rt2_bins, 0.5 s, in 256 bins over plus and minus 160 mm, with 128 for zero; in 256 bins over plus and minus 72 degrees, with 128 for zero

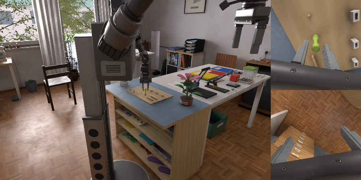R 531 -344 590, 0 0 -100, 0 100 0, 110. L 199 553 71, 1 0 -100, 99 16 1, 35. Base. Camera 196 -957 681, -6 92 -38, 100 5 -2

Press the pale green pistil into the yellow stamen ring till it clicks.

0 128 128 128 128 128 128 0 128 128 131 128 128 128 255 128 128 128
